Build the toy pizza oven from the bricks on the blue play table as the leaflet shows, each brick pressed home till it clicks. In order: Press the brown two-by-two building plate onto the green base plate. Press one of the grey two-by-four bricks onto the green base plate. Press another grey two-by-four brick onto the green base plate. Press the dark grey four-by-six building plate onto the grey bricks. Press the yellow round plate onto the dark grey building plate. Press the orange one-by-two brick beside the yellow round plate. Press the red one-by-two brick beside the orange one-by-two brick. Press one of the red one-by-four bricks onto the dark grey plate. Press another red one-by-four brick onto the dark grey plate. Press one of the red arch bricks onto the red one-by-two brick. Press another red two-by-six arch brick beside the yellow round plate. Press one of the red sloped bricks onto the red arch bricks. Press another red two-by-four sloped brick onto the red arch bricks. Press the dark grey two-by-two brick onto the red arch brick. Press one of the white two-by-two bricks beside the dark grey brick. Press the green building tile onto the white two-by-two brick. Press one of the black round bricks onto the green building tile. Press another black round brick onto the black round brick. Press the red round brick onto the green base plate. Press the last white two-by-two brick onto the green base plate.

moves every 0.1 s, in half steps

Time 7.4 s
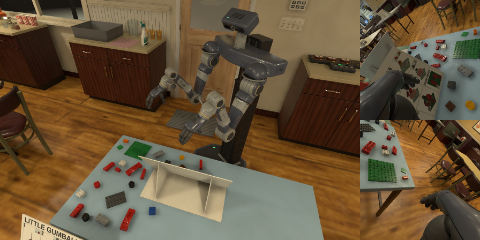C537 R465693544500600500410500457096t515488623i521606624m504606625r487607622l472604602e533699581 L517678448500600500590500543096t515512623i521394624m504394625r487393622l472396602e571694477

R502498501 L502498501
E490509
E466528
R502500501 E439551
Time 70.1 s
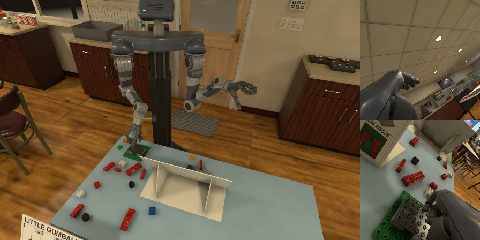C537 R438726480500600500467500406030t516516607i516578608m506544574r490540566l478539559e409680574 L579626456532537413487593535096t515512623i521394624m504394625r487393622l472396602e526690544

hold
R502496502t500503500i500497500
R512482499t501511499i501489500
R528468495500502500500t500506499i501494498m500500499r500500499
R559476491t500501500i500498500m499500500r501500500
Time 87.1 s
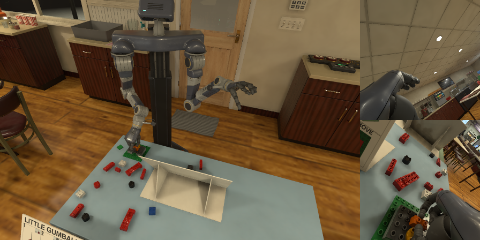C537 R436728474498600497456497410004t518533606i520559608m507545563r490543556l478542551e412683570 L579626456532537413487593535096t515512623i521394624m504394625r487393622l472396602e526690544

R498520502
Rt501515493i501485492
hold
hold
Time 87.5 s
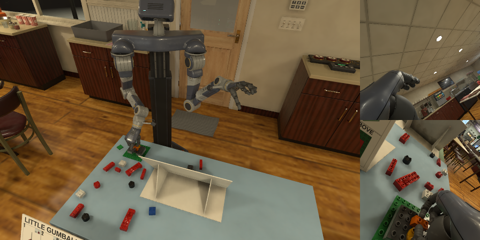C537 R436728474499600497456497410004t518533606i519560607m507545563r490543556l478542551e412683570 L579626456532537413487593535096t515512623i521394624m504394625r487393622l472396602e526690544

R496508504t502512495i502488495
R496498504t501504498i501496498
R498496504t500499500i500501500
R500496502t500497500i500502500
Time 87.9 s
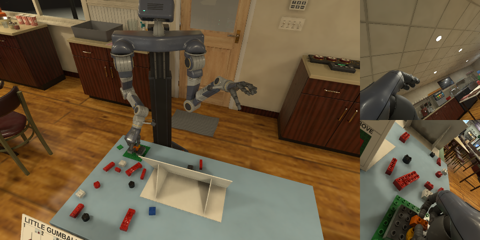C537 R436728475498600498456498410004t518533606i520560608m507545563r490543556l478542551e412683570 L579626456532538413487593535096t515512623i521394624m504394625r487393622l472396602e526690544

R500494502t500496501i500503499
R498490500t500496500i500503500
R498474500t500498500i499503500m500500501r500500501
R498454502m500499505r500499502l501498503
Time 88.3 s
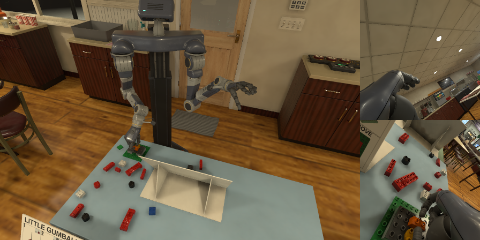C537 R436725474498600498456498410011t518529606i519564607m507545563r490543556l478542551e412683569 L579626456532537413487593535096t515512623i521394624m504394625r487393622l472396602e526690544

R500446502i499502500m500499506r500498506l500498505
R500450502i499501500m500500506r500499504l500499504
R500470502i499501500m500500506r500497504l500499502
R498490502m500499505r500498504l500500502
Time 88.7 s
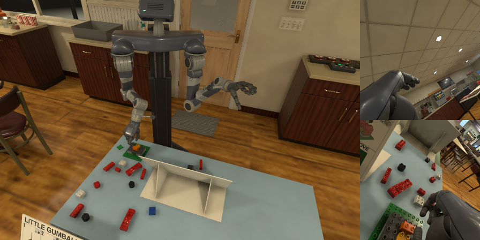C537 R436715475498600498456498410011t518529606i518565608m507544570r490541561l478540555e412684567 L579626456532537413487593535096t515512623i521394624m504394625r487393622l472396602e526690544

Rm500499504
hold
Rr500501502l501500501
Rt500497504i499504506
Rt500487514i497516515
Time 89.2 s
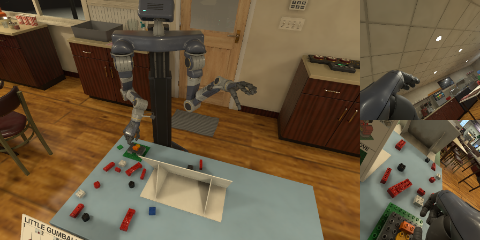C537 R436715475498600498456498410012t518528607i518566609m507543574r490540565l479539558e412684567 L579626456532538413487593535096t515512623i521394624m504394625r487393622l472396602e526690544

Rt500475518i497531517l500500501
Rt500467513i499534509
Rt498472504l500500502
Rt497484499i501509498
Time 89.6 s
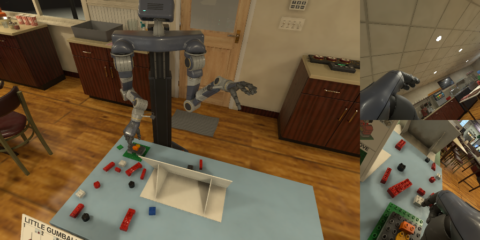C537 R436715475498600498456498410064t518495625i515603624m507543574r490540566l479539559e412684567 L579626456532537413487593535096t515512623i521394624m504394625r487393622l472396602e526690544

Rt497493498
hold
R500498500500498500500t500505501i500496501
R495486491500492500500t500512501i500489501
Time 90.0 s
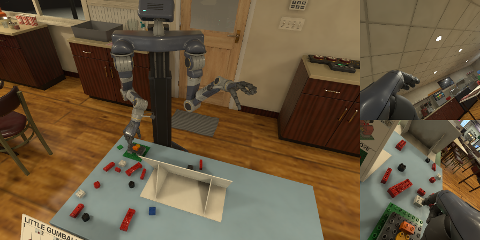C537 R436715474498600498457498410067t515491624i515603625m507543574r490540566l479539560e413684567 L579626456532537413487593535096t515512623i521394624m504394625r487393622l472396602e526690544

R488478481500484500500t500512501i500489501
R483486472500470500500t500512500i500486500
R478498464500456500500t500512500i500486500
R475506459500448500500t500512500i500486500
